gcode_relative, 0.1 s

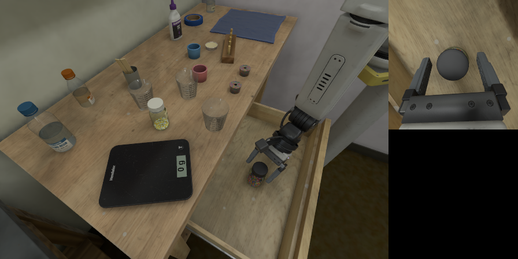R 480 182 90, 51 26 -82, 44 -90 0, 68. Camera 685 395 599, -5 -61 -79, -99 15 -5

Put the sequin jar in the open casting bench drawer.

G91 G1 X-1.9 Y-1.0 Z12.0
